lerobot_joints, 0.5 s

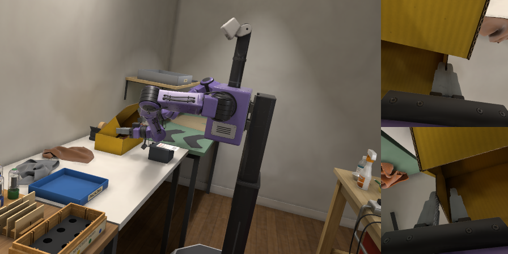R joints 105 55 46 120 -159 -67 134, 592 -236 141, 90 -2 -43, 6 100 6, 24. L joints 91 15 51 102 -146 -107 165, 594 55 129, 99 8 -14, -9 99 -5, 2. Torso joints 765. Base. Camera -62 1491 554, 19 -96 -22, -96 -22 17
{"right_j1.pos": 104.8, "right_j2.pos": 55.4, "right_j3.pos": 46.5, "right_j4.pos": 119.7, "right_j5.pos": -159.0, "right_j6.pos": -66.7, "right_j7.pos": 134.4, "right_grip.pos": 26, "left_j1.pos": 90.9, "left_j2.pos": 15.3, "left_j3.pos": 51.5, "left_j4.pos": 102.0, "left_j5.pos": -145.6, "left_j6.pos": -106.9, "left_j7.pos": 164.8, "left_grip.pos": 2, "t1.pos": 764.9, "forward.pos": 0.0, "left.pos": 0.0, "turn_left.pos": 0.0}

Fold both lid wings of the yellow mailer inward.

{"right_j1.pos": 122.0, "right_j2.pos": 62.0, "right_j3.pos": 44.5, "right_j4.pos": 129.9, "right_j5.pos": -130.4, "right_j6.pos": -64.3, "right_j7.pos": 110.9, "right_grip.pos": 27, "left_j1.pos": 90.8, "left_j2.pos": 15.3, "left_j3.pos": 51.4, "left_j4.pos": 101.8, "left_j5.pos": -145.7, "left_j6.pos": -106.8, "left_j7.pos": 164.9, "left_grip.pos": 3, "t1.pos": 764.8, "forward.pos": 0.0, "left.pos": 0.0, "turn_left.pos": 0.0}
